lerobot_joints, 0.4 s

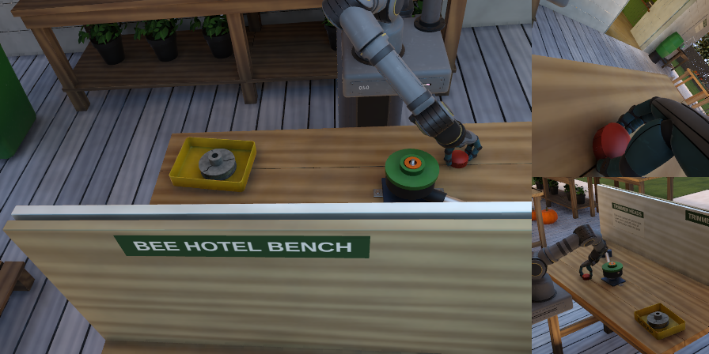R joints 29 60 53 99 -12 49 -98, 414 176 13, 0 0 -100, -45 89 0, 38, tips 13 14 104, 18 65 105, 4 64 105. Torso joints 557. Base. Camera 1263 -109 918, -65 -16 -74, -9 99 -13
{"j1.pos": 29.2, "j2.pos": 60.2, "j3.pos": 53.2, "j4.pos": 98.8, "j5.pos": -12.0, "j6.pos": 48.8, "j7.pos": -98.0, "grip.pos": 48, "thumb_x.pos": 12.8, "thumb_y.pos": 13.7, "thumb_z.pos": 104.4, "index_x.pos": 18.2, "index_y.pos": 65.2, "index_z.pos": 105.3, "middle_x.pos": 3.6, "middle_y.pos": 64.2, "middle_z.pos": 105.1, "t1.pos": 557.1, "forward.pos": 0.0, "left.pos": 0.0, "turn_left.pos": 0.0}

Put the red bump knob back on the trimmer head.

{"j1.pos": 29.7, "j2.pos": 58.4, "j3.pos": 54.9, "j4.pos": 98.1, "j5.pos": -11.4, "j6.pos": 52.4, "j7.pos": -98.4, "grip.pos": 30, "thumb_x.pos": 13.8, "thumb_y.pos": 29.7, "thumb_z.pos": 101.4, "index_x.pos": 17.8, "index_y.pos": 53.5, "index_z.pos": 103.4, "middle_x.pos": 3.7, "middle_y.pos": 57.7, "middle_z.pos": 103.5, "t1.pos": 557.1, "forward.pos": 0.0, "left.pos": -0.1, "turn_left.pos": 0.0}
